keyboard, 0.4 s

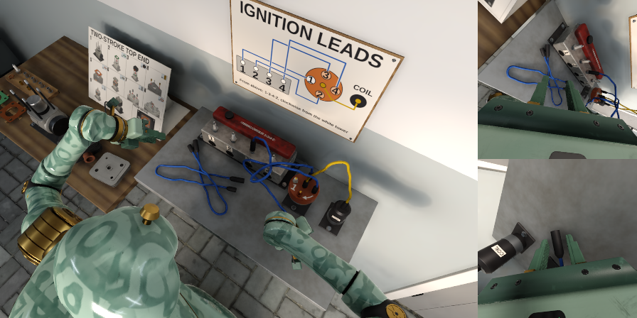R 179 920 260, 41 90 16, -82 44 -37, 34. L -258 742 511, 55 77 32, 83 -56 -9, 34. Base. Camera 948, -1 86 51, 100 1 0

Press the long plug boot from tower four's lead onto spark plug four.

R> d1 f2
